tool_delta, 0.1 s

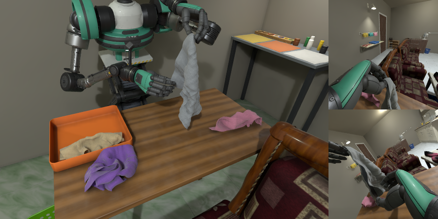R 26 343 687, 96 27 13, 17 -15 -97, 37, tips 15 21 124, 21 72 125, 4 73 125, -12 73 122, -27 75 109. L 97 170 667, -3 74 -67, -91 25 33, 0, tips 15 -43 122, 21 -57 125, 4 -56 124, -13 -53 122, -28 -54 109. Base. Camera 541, 0 56 83, 100 -1 0

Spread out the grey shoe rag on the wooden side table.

R502499511501501499499t500500500i500500500r500500500l500500500 L500500500t501494497i499505498m500501499r500500500l500500500 B500500500
